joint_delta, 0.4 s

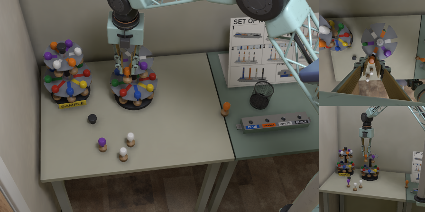R joints -49 42 83 0 55 59, 601 669 1050, 0 0 -100, -18 -98 0, 28. Torso joints 142. Camera -424 761 2296, 55 -12 -82, -15 -99 5

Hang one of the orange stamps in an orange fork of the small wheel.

R515498506501493449498
